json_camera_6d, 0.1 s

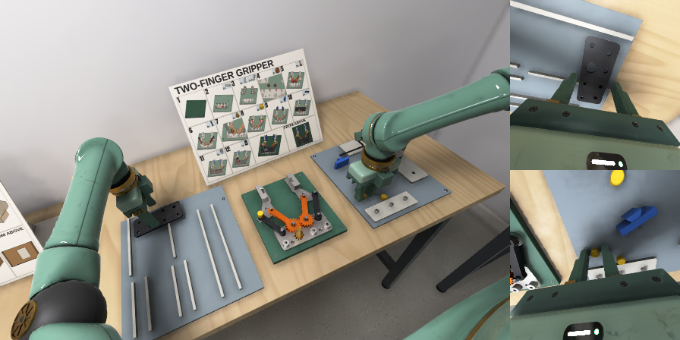R 290 64 649, 10 69 72, 92 -34 20, 25. L -273 112 645, 20 65 74, -39 -64 67, 64. Base. Camera 556, -10 -69 -72
{"right": {"position": [0.290, 0.064, 0.649], "rotation": [-0.378, -0.643, 0.666, 0.920, -0.339, 0.196], "gripper": 0.025}, "left": {"position": [-0.273, 0.112, 0.645], "rotation": [-0.901, 0.416, -0.123, -0.386, -0.639, 0.665], "gripper": 0.064}, "base": [0.000, 0.000, 0.000]}

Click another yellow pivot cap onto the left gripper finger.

{"right": {"position": [0.291, 0.064, 0.649], "rotation": [-0.370, -0.645, 0.668, 0.923, -0.333, 0.190], "gripper": 0.000}, "left": {"position": [-0.273, 0.112, 0.645], "rotation": [-0.901, 0.416, -0.124, -0.386, -0.639, 0.665], "gripper": 0.064}, "base": [0.000, 0.000, 0.000]}
